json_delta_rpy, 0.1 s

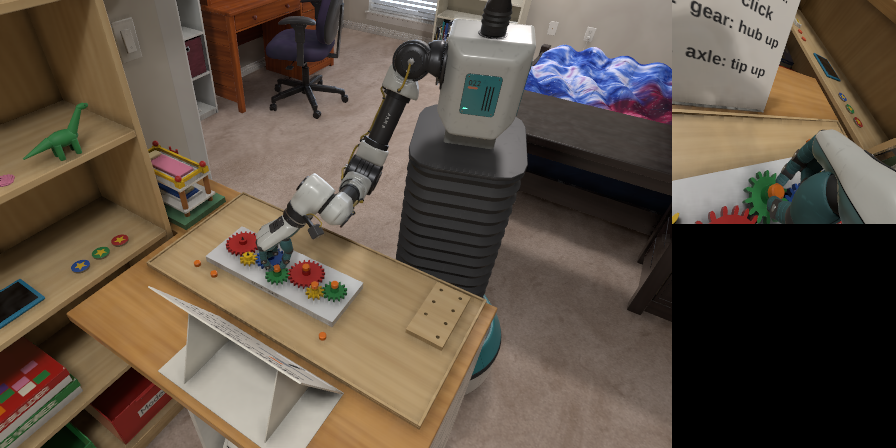R 491 -412 71, 0 0 -100, 51 -86 0, 6, tips 16 31 124, 16 58 126, 7 45 62, -10 43 56, -22 42 51. Base. Camera 1215 -57 886, -73 -20 -65, -28 96 1

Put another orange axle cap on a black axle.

{"arm": {"grip": 0.05, "thumb": {"thumb_x": 0.0, "thumb_y": -4.0, "thumb_z": 1.0}, "index": {"index_x": 0.0, "index_y": 4.1, "index_z": 1.1}}}
